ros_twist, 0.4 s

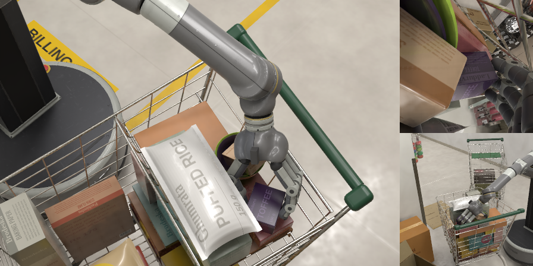R 955 54 953, 49 -38 -78, 82 51 26, 74, tips 0 -50 176, 30 47 178, 0 47 178, -30 46 178. Camera 1172 -383 2085, -34 36 -87, 74 68 0

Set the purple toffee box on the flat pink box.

twist: {linear: {x: -0.001, y: 0.003, z: 0.005}, angular: {x: 0.00, y: 0.00, z: 0.00}}
gripper: {position: 0.082}
thumb: {thumb_x: 0.000, thumb_y: -0.006, thumb_z: 0.000}
index: {index_x: 0.000, index_y: 0.004, index_z: 0.000}
middle: {middle_x: 0.000, middle_y: 0.004, middle_z: 0.000}
ring: {ring_x: 0.000, ring_y: 0.007, ring_z: 0.000}
